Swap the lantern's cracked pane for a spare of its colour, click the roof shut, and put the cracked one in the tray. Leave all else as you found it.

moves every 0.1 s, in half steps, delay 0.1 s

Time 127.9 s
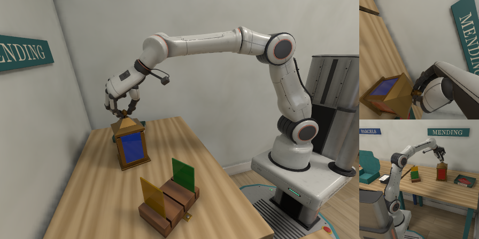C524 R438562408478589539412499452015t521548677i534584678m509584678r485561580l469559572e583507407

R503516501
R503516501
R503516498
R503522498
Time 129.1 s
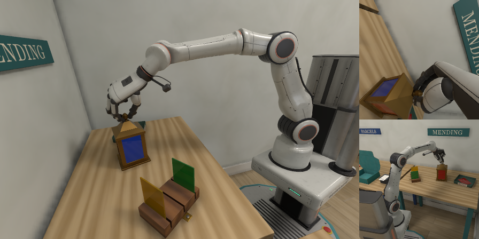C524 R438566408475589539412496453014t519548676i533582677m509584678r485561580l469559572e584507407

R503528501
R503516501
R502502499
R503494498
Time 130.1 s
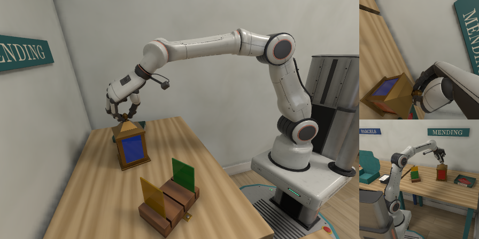C524 R438566408478590539412499452015t520547677i534583678m509585678r485561580l469559572e583507407

Rt500499500
Rt500498500i500502500m500502500
Rt500498500i500502500m500502500
R503500501t501495499i500506500m500506499r500499502l500499502
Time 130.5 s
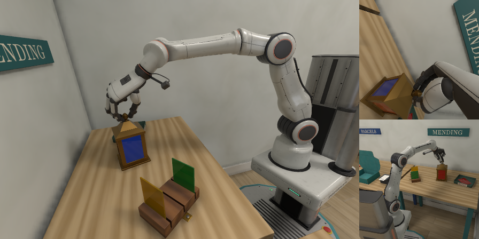C524 R438565408478590539412499452020t520545677i534585678m509588679r485561580l469559572e583507407

R503498501t501499499i500502500m500502499
R503492501t501494500i500507500m500506500r501495505l501496504
R503480501t500490500i500511500m500509500r501495506l501498506
R504464500t500485500i500516500m500515500r500498508l501499504
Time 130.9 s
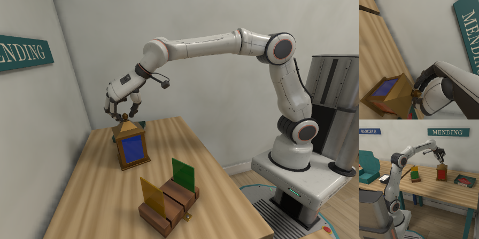C524 R438564408478590539412499452034t521538676i534593678m509595678r486556585l469556577e583507407

R507448501t500499500i500502500m500501500r500500506l501500503
R516432500t500499500i500502500m500501500r500501505l501500502
R523422501t501496500i500505500m500504500r500500503l500500502
R529420502t500487500i500513500m500513500r500500503l500500502
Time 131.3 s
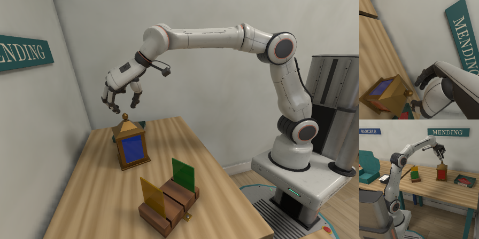C524 R441550408478589539412499452048t521532676i534601678m509601678r486557592l469556581e585506407

R529430502i500511500l500500502
R523448501r500501501l501500502
R516466500l501500502
R507484501l501500502
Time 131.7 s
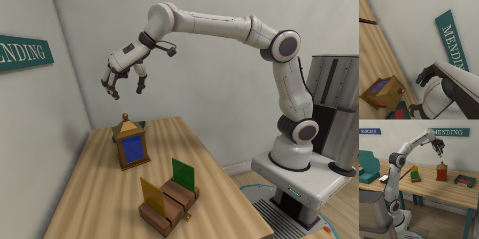C524 R445539408478590539412499452069t521521676i534612678m509612678r486557594l470556583e587505407

hold
R503500501
hold
hold
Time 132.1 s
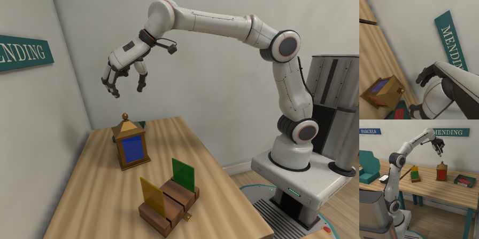C524 R445538408478590539412499452070t521521676i534612678m509612678r486557594l470556584e587505407

hold
hold
hold
hold
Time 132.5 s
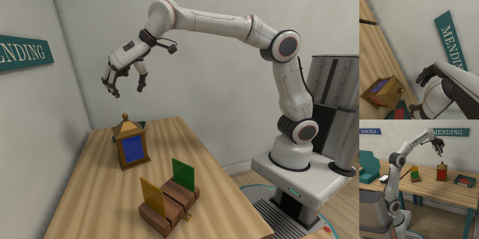C524 R445538408478590539412499452070t521521676i534612678m509612678r486557594l470556584e587505407

hold
hold
hold
hold
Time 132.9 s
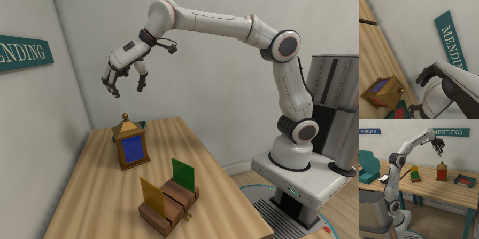C524 R445538408478590539412499452070t521521676i534612678m509612678r486557594l470556584e587505407

done
